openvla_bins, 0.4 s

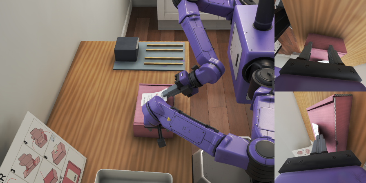R 118 11 1251, -76 42 50, 64 60 48, 0. L 82 135 1164, 11 36 93, -99 -2 12, 54. Base. Camera 980, -7 -73 -68

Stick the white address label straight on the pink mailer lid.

127 128 128 128 128 128 33 128 128 128 128 128 128 147 128 128 128
